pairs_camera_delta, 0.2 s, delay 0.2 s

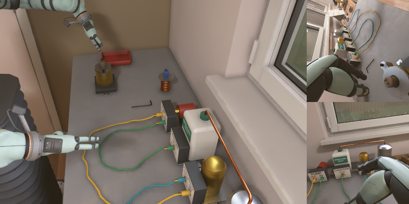R -195 95 683, 21 0 98, 97 15 -20, 81, tips 13 -10 103, 18 89 104, 3 90 105. L -244 -253 1156, 36 60 72, -43 -57 70, 4, tips 12 -28 106, 22 -52 108, 4 -37 99. Base. Camera 751, 1 -78 -63

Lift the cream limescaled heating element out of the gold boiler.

R: position x=+0 y=+0 z=+0 | L: position x=+0 y=+0 z=+0 grip=+55 thumb thumb_x=+1 thumb_y=+39 thumb_z=-3 index index_x=-7 index_y=-36 index_z=-4 middle middle_x=+2 middle_y=+2 middle_z=-34 | base forward=+0 left=+0 turn_left=+0.0
